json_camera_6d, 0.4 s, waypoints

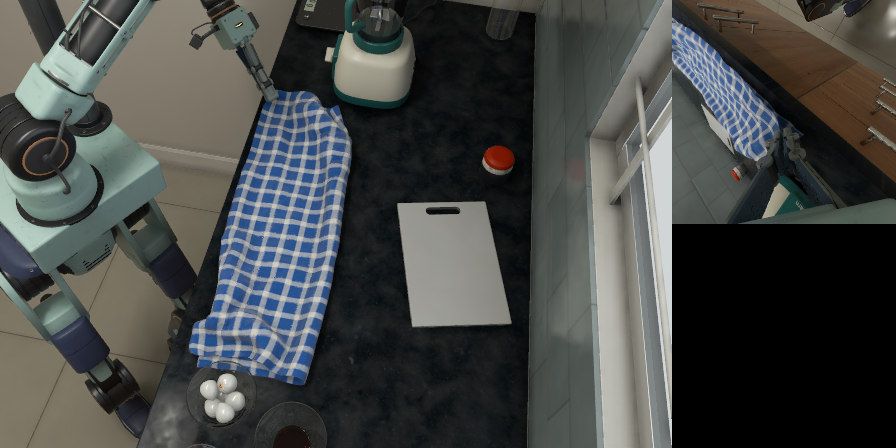R -148 -290 1384, 47 82 33, -41 -13 90, 2. Camera 1029, 3 -56 -83
{"arm": {"position": [-0.148, -0.290, 1.384], "rotation": [-0.783, 0.560, -0.272, -0.406, -0.128, 0.905], "gripper": 0.002}}

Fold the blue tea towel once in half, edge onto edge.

{"arm": {"position": [-0.148, -0.291, 1.384], "rotation": [-0.783, 0.560, -0.272, -0.405, -0.127, 0.905], "gripper": 0.020}}
